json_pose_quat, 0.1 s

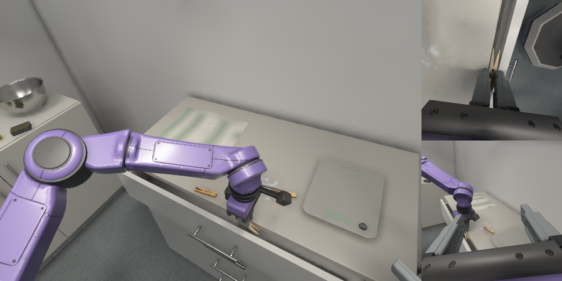R 461 -226 294, 59 80 -7, 78 -54 32, 94. L 530 59 15, 1 0 -100, -100 -2 -1, 12. Camera 239 -94 592, 59 46 -66, 53 -84 -11
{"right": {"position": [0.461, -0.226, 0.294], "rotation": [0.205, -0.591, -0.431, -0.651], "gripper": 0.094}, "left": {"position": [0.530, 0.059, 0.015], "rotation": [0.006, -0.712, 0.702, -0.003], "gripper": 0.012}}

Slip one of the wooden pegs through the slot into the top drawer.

{"right": {"position": [0.461, -0.225, 0.294]}, "left": {"rotation": [0.003, -0.713, 0.702, 0.000], "gripper": 0.022}}
